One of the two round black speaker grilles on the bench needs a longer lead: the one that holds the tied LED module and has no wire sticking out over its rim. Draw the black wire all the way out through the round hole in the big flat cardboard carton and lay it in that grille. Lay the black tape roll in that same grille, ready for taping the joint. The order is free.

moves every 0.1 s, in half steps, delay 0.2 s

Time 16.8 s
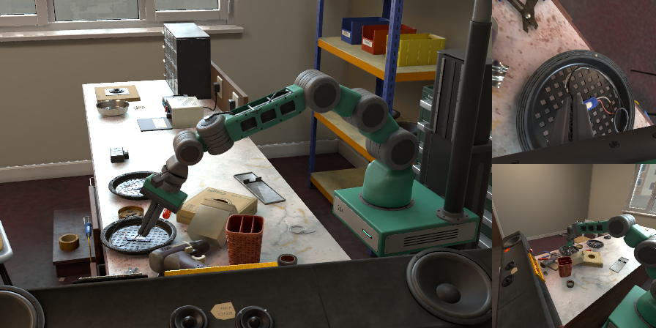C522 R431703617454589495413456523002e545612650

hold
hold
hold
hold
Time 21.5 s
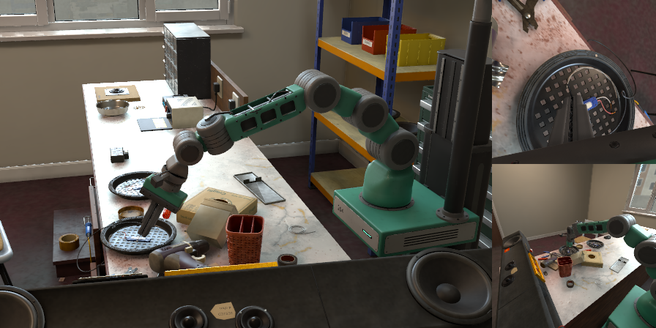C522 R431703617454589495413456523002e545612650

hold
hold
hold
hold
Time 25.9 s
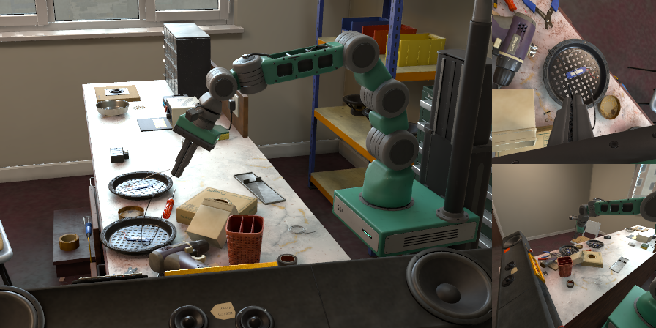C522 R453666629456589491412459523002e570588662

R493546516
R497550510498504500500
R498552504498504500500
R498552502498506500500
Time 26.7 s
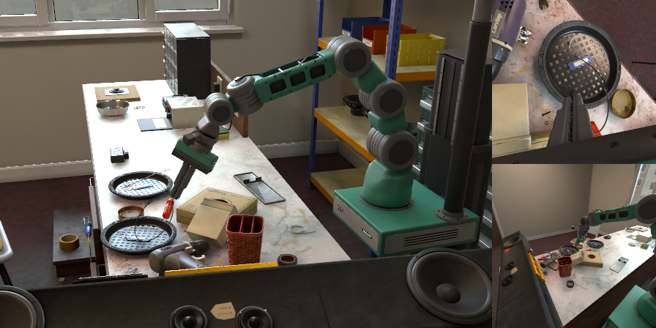C522 R450685634455589491413459529002e565592662

R483538479488522499500
R479530475488524499500
R479522473488524499500
R479514475488522499500
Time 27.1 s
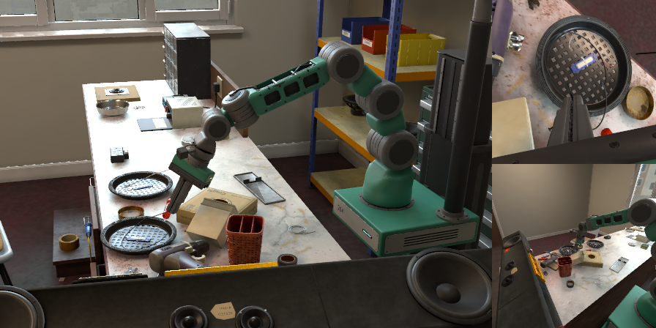C522 R448694630456589491417463543002e560596660

R483508481492516498500
R489504489496510500500
R496502494498506500500
hold
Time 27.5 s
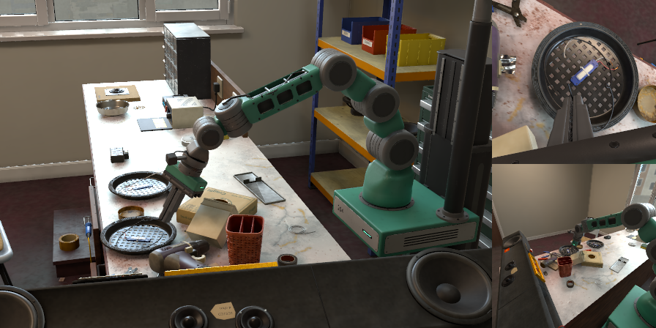C522 R444698625456589491424468557002e556600657

hold
hold
hold
R498502498498500500500
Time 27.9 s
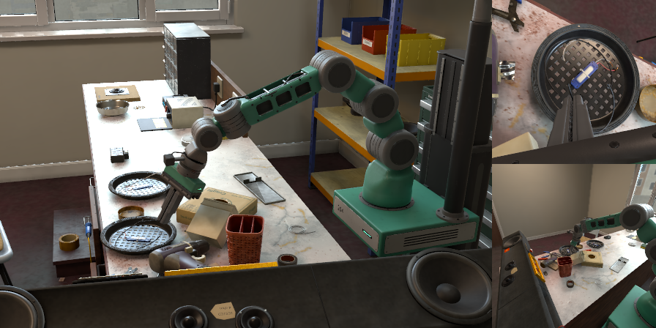C522 R443698625456589491426469560002e555600656

R494502496
R486504491496504498500
R481504487494506496500
R475510483492506494500
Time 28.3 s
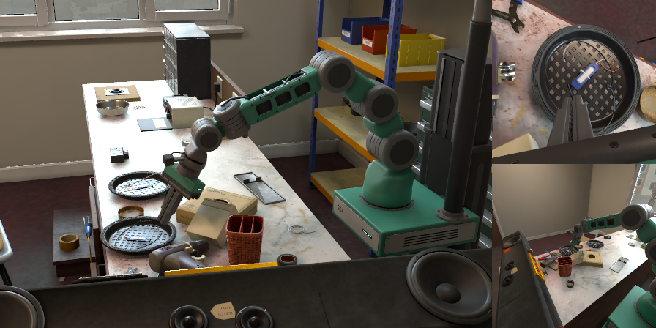C522 R443698624455589491426469560002e555601656

R473512481490506495500
R475518483490506495500
R479522485490506495500
R484524491490504497500
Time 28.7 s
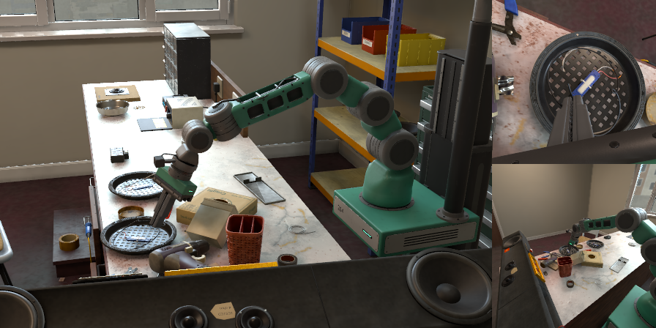C522 R438700621458590488428475565002e550605655

R488524495492502496500
R492518496494502496500
R496512496
R498504498498500500500
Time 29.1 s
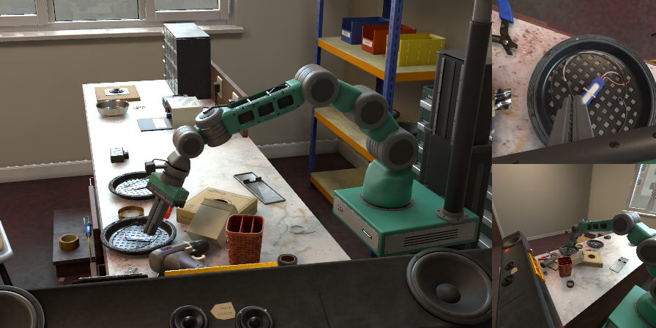C522 R435705619461591483429482568002e545610656

R500502500
hold
hold
hold
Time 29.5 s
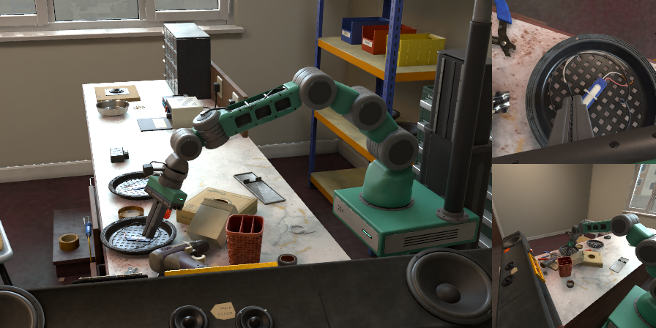C522 R434706619462591482429484569002e543612656

hold
R500500500500500500540
R500500500500500500540
R500500500500500500540
R500500500500500500540
R500500500500500500540
R500500500500500500540
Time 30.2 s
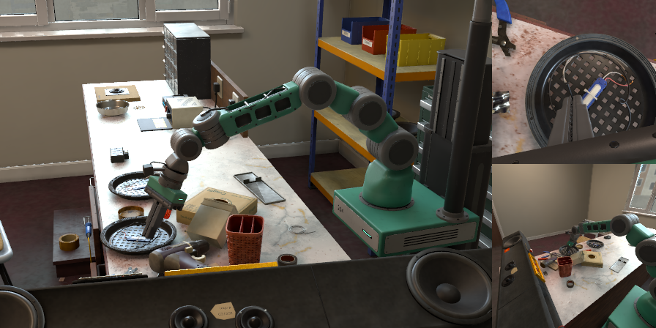C522 R434706619462591482429484569002e543612656

R500500500500500500536
hold
hold
hold
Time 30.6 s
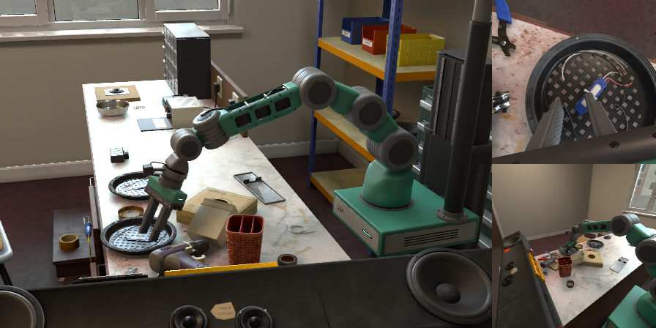C522 R434706618462591482429484569038e543612656

hold
hold
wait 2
R502490502
R506478502500500500509
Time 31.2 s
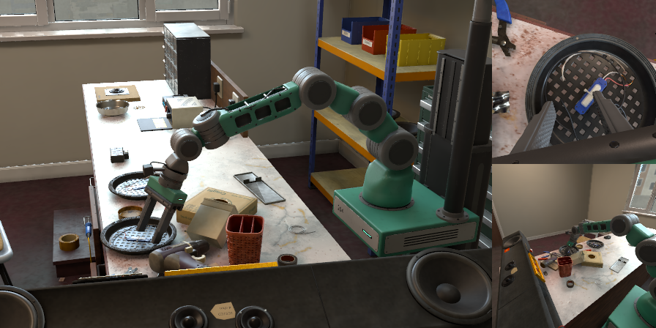C522 R434706618462591482429484569056e543612656

R516460501
R528446499500498498500
R546432494
R562424489500496498500
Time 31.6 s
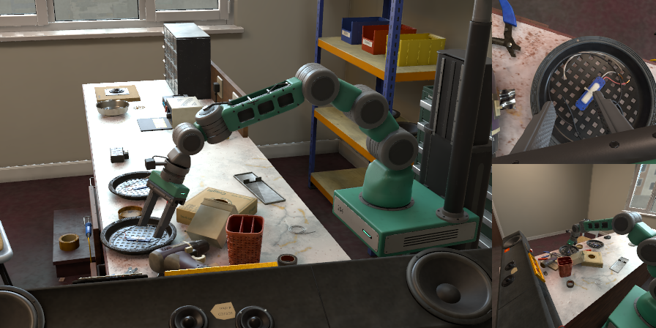C522 R436701619462591482429484569056e545609656

R575422484498496496500
R579426482498496496500
R583432480500494496500
R589438478500494496500
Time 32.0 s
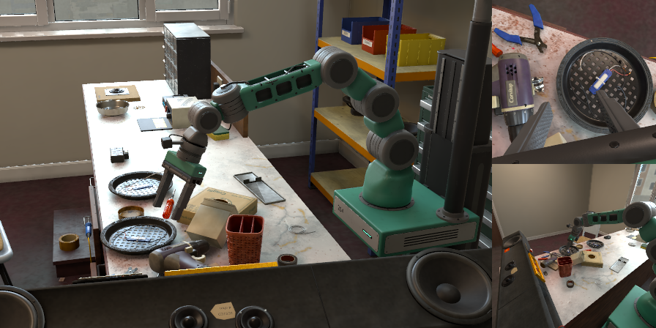C522 R449685616463591480428485567065e557598658

R595452479498494496500
R601468477498494494500
R607484477
R611494474500496496500
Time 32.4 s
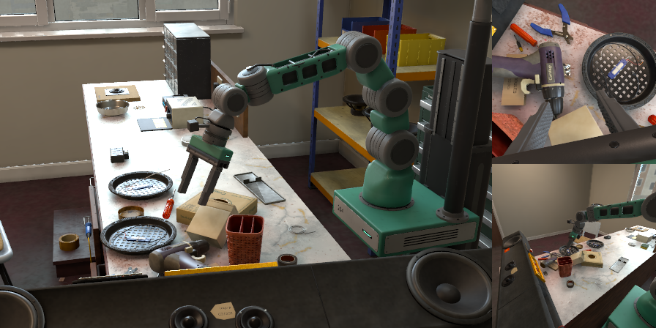C522 R467674612465591478425487565065e572588661

R613500474500494496500
R613502474498494496500
R611502474498494494500
R613500474498494494500
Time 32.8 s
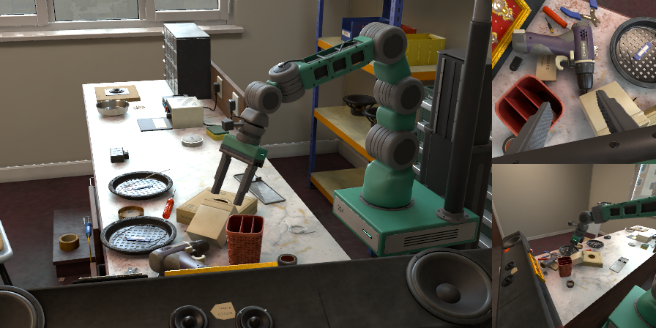C522 R490672607467591476423489562065e588583665

R611502474500494496500
R611506474500494496500
R599516477498494496500
R583530480498494496500
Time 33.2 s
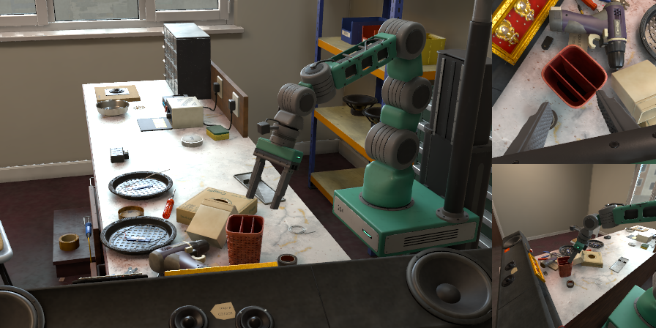C522 R512673602470592474420491559065e602581672

R559556485498494496500
R536576490498496496500
R516584495498496496500
R508580498500496496500
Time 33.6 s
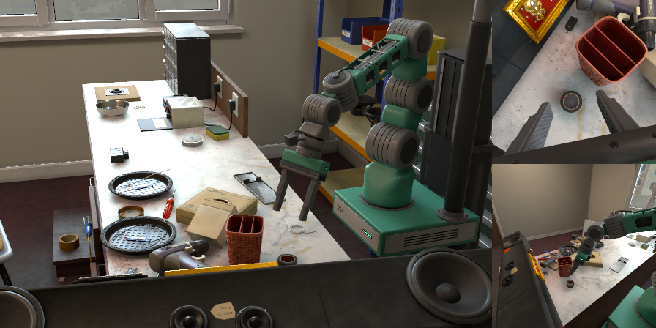C522 R527681599473592471418493557065e609582677

R502560500500496498500
R500540500
R500518502
hold
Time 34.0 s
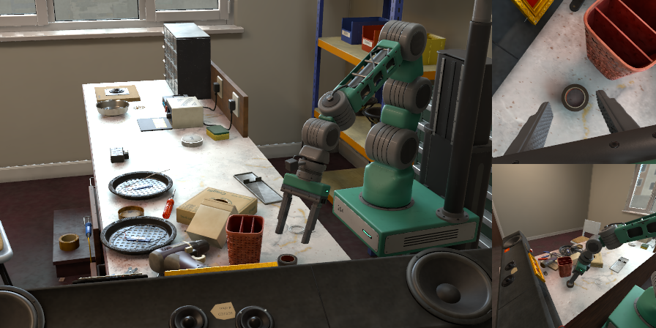C522 R529695598475592471416495554065e603582672

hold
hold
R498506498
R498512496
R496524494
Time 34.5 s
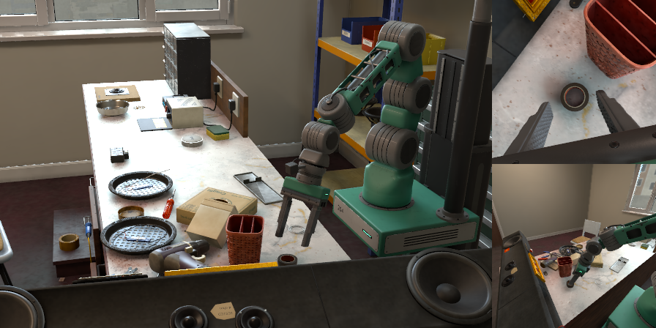C522 R529697598475592470416495554065e603583672

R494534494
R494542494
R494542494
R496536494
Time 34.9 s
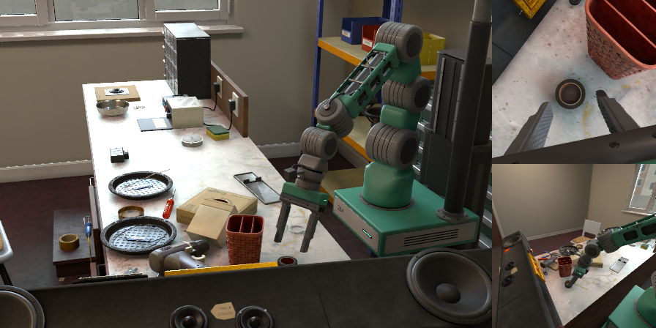C522 R528701597475592470416495554065e600583669

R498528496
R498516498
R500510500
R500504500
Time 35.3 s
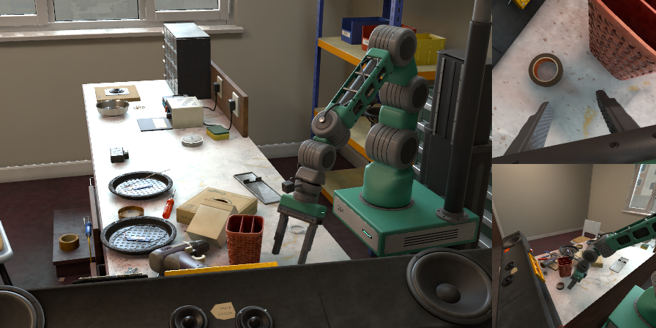C522 R527709596475592470416495554065e595584664

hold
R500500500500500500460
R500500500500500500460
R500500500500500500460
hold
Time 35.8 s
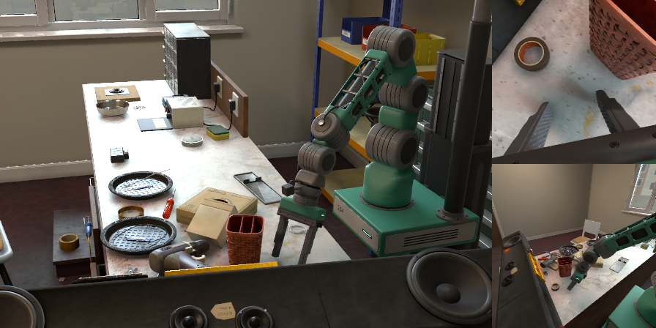C522 R527710596475592470416495554065e594585664

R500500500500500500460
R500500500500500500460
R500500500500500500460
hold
